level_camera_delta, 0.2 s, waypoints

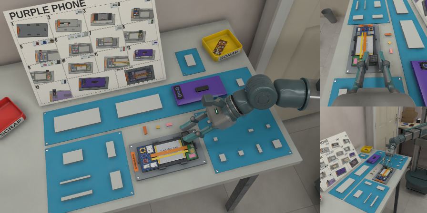R 52 769 391, -79 58 -20, -24 0 97, 23. Base. Camera 813, -3 85 53, 100 4 0

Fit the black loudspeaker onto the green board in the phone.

R502504490500500500492 B500500500
